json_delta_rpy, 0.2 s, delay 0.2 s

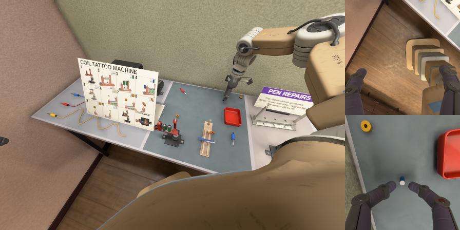R 429 -518 860, -1 0 -100, -70 72 0, 21, tips 0 -19 146, 0 18 147. L 283 298 1166, 0 0 -100, 0 -100 0, 126, tips 0 75 146, 0 -74 147. Base. Camera 89 -29 1352, 55 -23 -81, -38 -92 0

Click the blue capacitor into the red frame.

{"right": {"position": {"x": -0.1, "y": 0.5, "z": -1.1}}}
